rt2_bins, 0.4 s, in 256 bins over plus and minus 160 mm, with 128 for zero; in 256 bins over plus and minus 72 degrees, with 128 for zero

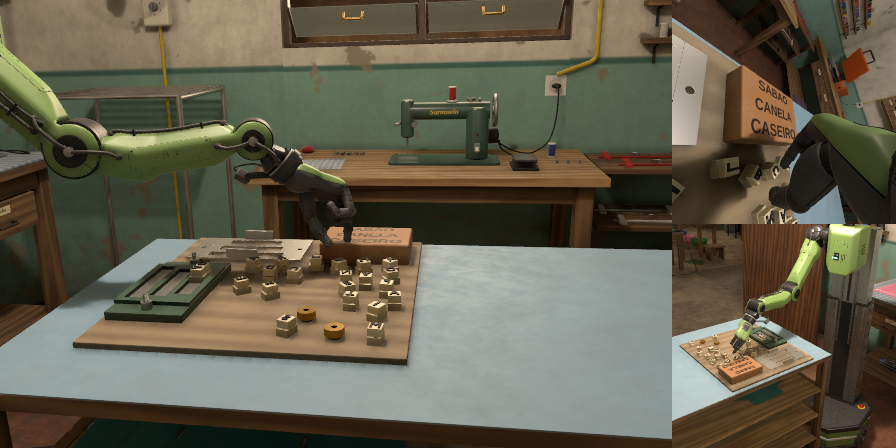R 712 -215 77, 25 -43 -87, 87 50 0, 14, tips 15 26 124, 16 68 125, 7 43 74, -10 40 66. Base. Camera 576 -1283 407, 12 95 -27, 99 -13 -3

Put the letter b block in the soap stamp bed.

0 130 131 101 146 138 109 218 128 128 128 128 128 128 128 128 128 128 128 128 128 128 128
